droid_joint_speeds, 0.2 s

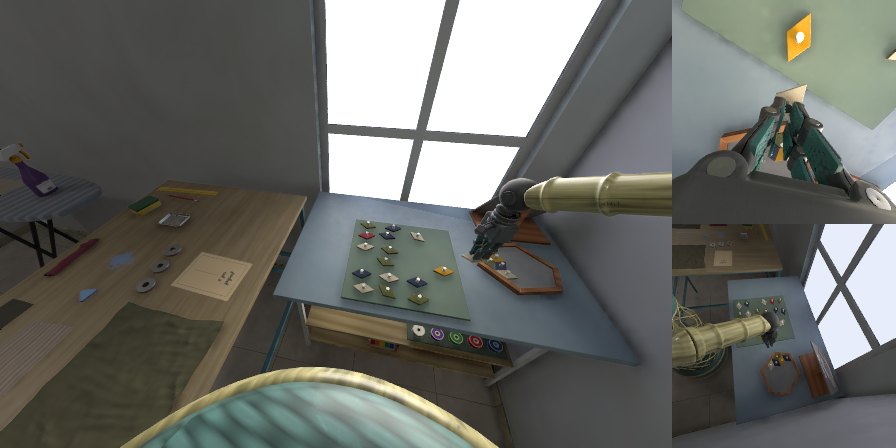R joints 121 30 40 98 118 57 -72, 781 -170 99, 0 1 -100, 87 49 1, 10. Torso joints 613. Camera 125 37 669, 67 33 -67, 45 -89 0

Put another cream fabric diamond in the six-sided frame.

[0.06, 0.31, -0.12, -0.02, -0.09, 0.06, -0.15, 1.00, 0.000]
